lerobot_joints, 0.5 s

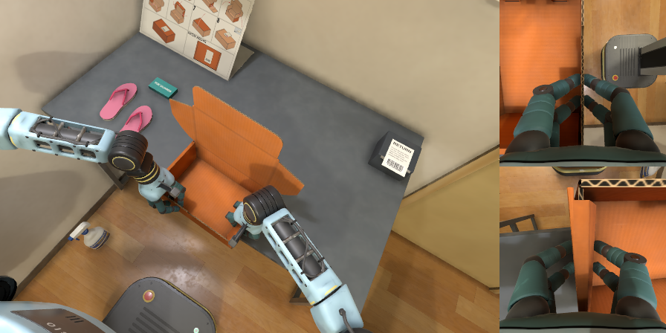R joints 85 34 -95 97 87 -77 -24, 475 -85 791, 1 12 -99, 5 99 12, 22, tips 19 -18 129, 19 21 130, -19 21 130, -19 -17 130. L joints 93 55 -102 119 98 -62 57, 407 107 823, -1 -37 -93, -100 5 -1, 0, tips 19 5 130, 19 -7 131, -19 -7 130, -19 5 131. Torso joints 587. Base. Camera 273 -131 1564, 42 15 -90, 52 -85 11
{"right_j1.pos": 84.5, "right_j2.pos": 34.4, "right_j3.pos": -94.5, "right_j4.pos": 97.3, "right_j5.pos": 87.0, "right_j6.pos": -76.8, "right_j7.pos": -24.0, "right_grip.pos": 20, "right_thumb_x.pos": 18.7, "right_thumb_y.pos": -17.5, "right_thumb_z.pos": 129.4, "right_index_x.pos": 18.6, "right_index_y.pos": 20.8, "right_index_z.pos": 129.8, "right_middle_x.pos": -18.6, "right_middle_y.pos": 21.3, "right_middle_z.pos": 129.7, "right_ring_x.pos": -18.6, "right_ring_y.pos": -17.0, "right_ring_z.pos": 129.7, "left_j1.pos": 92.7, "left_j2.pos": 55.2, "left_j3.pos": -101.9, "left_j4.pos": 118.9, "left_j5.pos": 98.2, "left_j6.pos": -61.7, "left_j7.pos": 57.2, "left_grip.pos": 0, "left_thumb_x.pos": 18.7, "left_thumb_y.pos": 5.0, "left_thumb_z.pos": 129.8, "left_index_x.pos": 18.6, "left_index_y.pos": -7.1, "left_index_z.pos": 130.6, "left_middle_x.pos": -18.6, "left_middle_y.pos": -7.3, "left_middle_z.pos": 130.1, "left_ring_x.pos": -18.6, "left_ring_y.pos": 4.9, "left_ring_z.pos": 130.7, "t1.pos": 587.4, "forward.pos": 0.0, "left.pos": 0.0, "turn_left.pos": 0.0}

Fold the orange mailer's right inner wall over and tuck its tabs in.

{"right_j1.pos": 84.1, "right_j2.pos": 34.7, "right_j3.pos": -94.8, "right_j4.pos": 96.9, "right_j5.pos": 86.6, "right_j6.pos": -76.6, "right_j7.pos": -24.5, "right_grip.pos": 6, "right_thumb_x.pos": 18.7, "right_thumb_y.pos": -5.5, "right_thumb_z.pos": 124.7, "right_index_x.pos": 18.6, "right_index_y.pos": -3.9, "right_index_z.pos": 119.1, "right_middle_x.pos": -18.6, "right_middle_y.pos": -3.6, "right_middle_z.pos": 120.1, "right_ring_x.pos": -18.6, "right_ring_y.pos": 3.9, "right_ring_z.pos": 119.9, "left_j1.pos": 92.8, "left_j2.pos": 55.4, "left_j3.pos": -101.8, "left_j4.pos": 118.8, "left_j5.pos": 98.5, "left_j6.pos": -62.1, "left_j7.pos": 56.8, "left_grip.pos": 0, "left_thumb_x.pos": 18.6, "left_thumb_y.pos": -20.6, "left_thumb_z.pos": 112.0, "left_index_x.pos": 18.6, "left_index_y.pos": 32.9, "left_index_z.pos": 95.7, "left_middle_x.pos": -18.6, "left_middle_y.pos": 29.3, "left_middle_z.pos": 100.4, "left_ring_x.pos": -18.6, "left_ring_y.pos": -32.9, "left_ring_z.pos": 98.8, "t1.pos": 587.2, "forward.pos": 0.0, "left.pos": 0.0, "turn_left.pos": 0.0}
